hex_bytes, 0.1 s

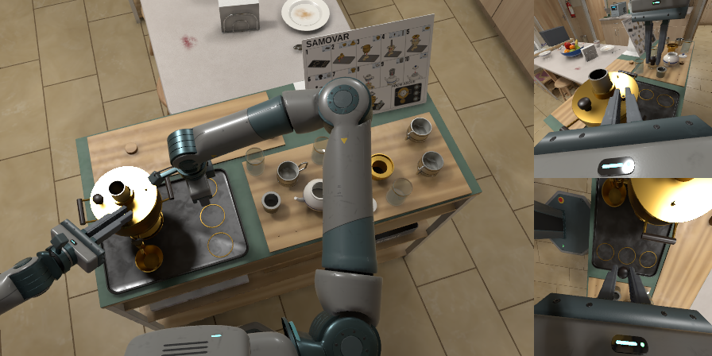R -170 1085 442, 1 100 0, -32 1 95, 24. L -363 1066 386, 56 43 71, 79 0 -61, 11. Base. Camera 1294, 0 91 41, 100 0 0

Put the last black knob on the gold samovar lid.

8D588A7937F3802731DB2800800800800800800FFF800800800
